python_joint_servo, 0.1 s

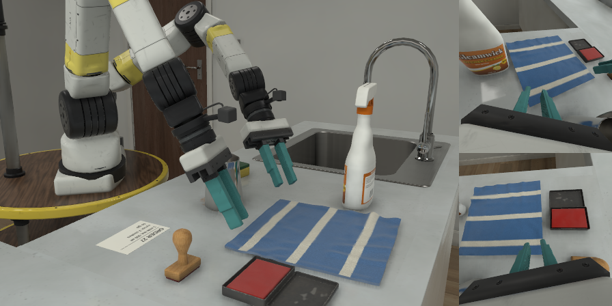R joints 73 11 8 122 36 18 112, 348 -601 59, 40 -25 -88, -52 -86 0, 26. L joints -17 56 46 94 116 -21 18, 506 -423 60, 16 -64 -75, -97 -24 0, 26. Camera 152 -1317 378, 24 94 -26, 97 -25 0
right.servo_j([1.267, 0.197, 0.133, 2.136, 0.622, 0.313, 1.960])
right.gripper.move(0.026)
left.servo_j([-0.304, 0.979, 0.809, 1.632, 2.031, -0.368, 0.310])
left.gripper.move(0.026)

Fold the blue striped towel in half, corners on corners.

right.servo_j([1.284, 0.207, 0.150, 2.141, 0.650, 0.299, 1.928])
left.servo_j([-0.311, 0.984, 0.797, 1.632, 2.022, -0.357, 0.319])
